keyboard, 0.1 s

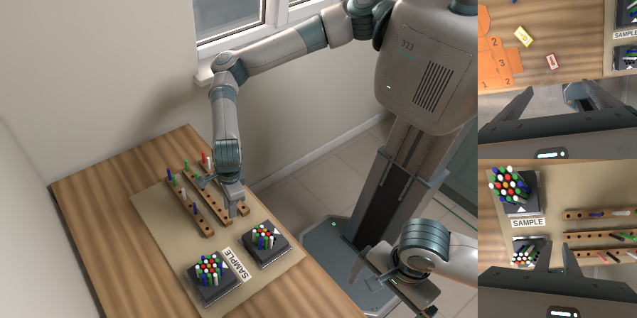R -31 911 632, 1 100 1, -39 0 92, 26. L 303 777 290, 0 100 0, -58 0 81, 128. Base. Camera 1049, 0 73 68, 100 1 0

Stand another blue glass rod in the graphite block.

R> a20 w9
